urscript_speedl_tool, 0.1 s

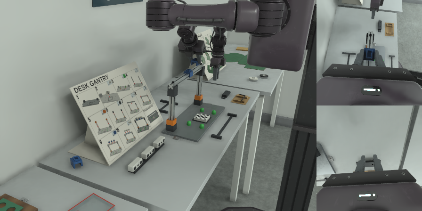R 337 527 1681, 0 100 0, 46 0 89, 24. L 180 358 1408, 29 77 57, 89 0 -46, 31. Base. Camera 1399, 1 39 92, 100 -2 0

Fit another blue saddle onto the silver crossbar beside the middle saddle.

speedl(in_tool([0.000, 0.000, 0.000, 0.00, 0.00, 0.00]), a=5) # right
rq_move(200) # right
speedl(in_tool([-0.018, 0.008, 0.023, -0.01, 0.08, -0.01]), a=5) # left
rq_move(254) # left
set_base([0.000, 0.000, 0.00])
